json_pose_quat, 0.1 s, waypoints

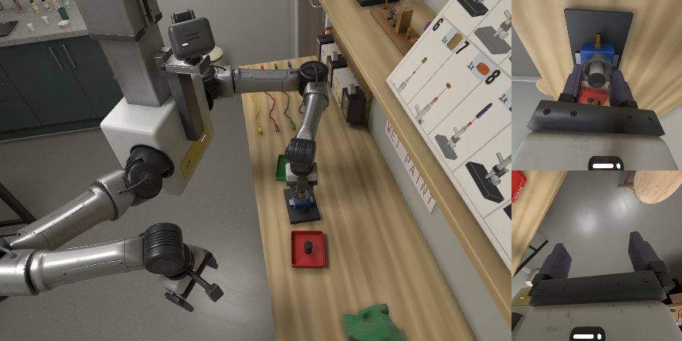R 288 -429 241, 13 9 -99, -19 -98 -11, 94. L 433 7 89, 0 0 -100, 96 26 0, 44. Base. Camera 579 -699 978, -26 62 -74, 95 29 -9
{"right": {"position": [0.288, -0.429, 0.241], "rotation": [0.049, -0.992, 0.099, -0.061], "gripper": 0.094}, "left": {"position": [0.433, 0.007, 0.089], "rotation": [0.002, -0.607, -0.795, 0.002], "gripper": 0.044}, "base": [0.000, 0.000, 0.000]}

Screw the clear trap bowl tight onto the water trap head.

{"left": {"position": [0.433, 0.007, 0.090], "rotation": [0.002, -0.601, -0.799, 0.001], "gripper": 0.054}}
